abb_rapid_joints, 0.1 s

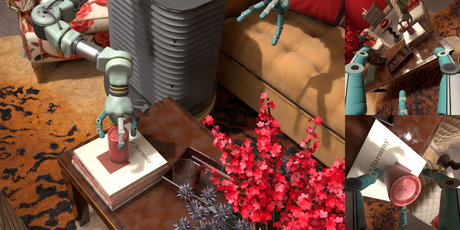R joints 41 78 -53 105 82 -86 143, 452 -544 594, 29 -26 -92, -1 -96 26, 98, tips 0 -57 147, 49 28 147, -49 29 146. L joints 63 37 -49 111 -104 71 -140, 496 9 820, 14 -87 -48, -98 -5 -19, 142, tips 0 82 147, 71 -41 147, -71 -41 147. Torso joints 100. Camera 1271 -1062 1690, -52 47 -72, 64 77 4
T_ROB_R: MoveAbsJ [41.0,78.1,-53.0,104.9,81.5,-86.3,143.0], vmax, fine, tool0;
T_ROB_R: g_MoveTo 98.1;
T_ROB_R: Set_thumb [0.0,-57.5,146.5];
T_ROB_R: Set_index [49.1,28.1,146.7];
T_ROB_R: Set_middle [-49.4,28.6,146.3];
T_ROB_L: MoveAbsJ [63.4,37.3,-48.8,111.0,-103.7,70.6,-140.4], vmax, fine, tool0;
T_ROB_L: g_MoveTo 142.1;
T_ROB_L: Set_thumb [0.0,82.0,146.6];
T_ROB_L: Set_index [71.1,-41.0,146.5];
T_ROB_L: Set_middle [-71.1,-41.1,146.5];
Set_torso [99.7];

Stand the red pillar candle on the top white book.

T_ROB_R: MoveAbsJ [45.2,80.0,-51.3,107.6,87.9,-93.1,144.5], vmax, fine, tool0;
T_ROB_R: g_MoveTo 117.9;
T_ROB_R: Set_thumb [0.0,-67.1,146.3];
T_ROB_R: Set_index [58.1,33.3,146.4];
T_ROB_R: Set_middle [-57.8,33.5,146.1];
